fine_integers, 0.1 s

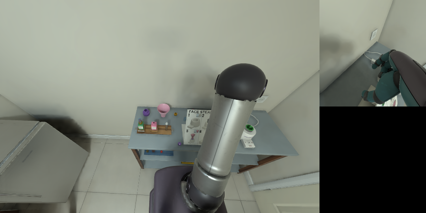R 562 -338 326, 39 1 -92, 20 -98 8, 38, tips 15 10 124, 15 83 126, 6 44 74, -10 40 66, -22 39 60. Base. Head 0 49. Camera 21 153 875, 66 0 -75, 0 -100 0
56220,-33805,32561,30282,3307,6112,3840,1462,1009,12439,1498,8320,12554,609,4379,7405,-986,4002,6629,-2159,3893,5983,0,0,0,-8,8490

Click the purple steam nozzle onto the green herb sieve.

57841,-26491,31502,30477,5010,6387,3827,1473,1017,12441,1501,8338,12555,607,4387,7404,-994,3993,6592,-2099,3958,5910,-3,2,0,-22,8492
